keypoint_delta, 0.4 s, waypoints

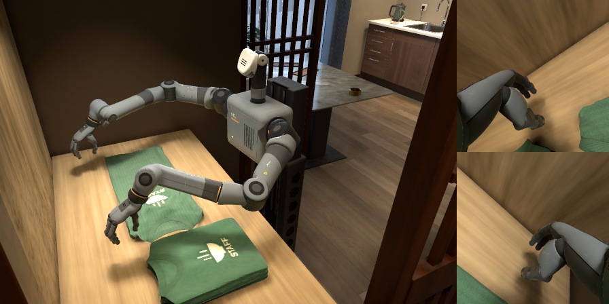R -666 817 1401, 1 100 1, -85 1 -52, 52, tips 17 12 124, 27 81 125, 6 81 125, -16 81 121. L -353 818 878, 1 100 1, 85 -1 52, 52, tips 16 -13 124, 27 -80 125, 6 -81 125, -16 -81 121. Base. Camera 935, 0 50 86, 100 1 0

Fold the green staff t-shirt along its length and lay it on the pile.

R508494513495501496503499501t500500500i500500500m500500500r500500500 L508491512502501500494499495t500500500i500500500m500500500r500500500 B498500493
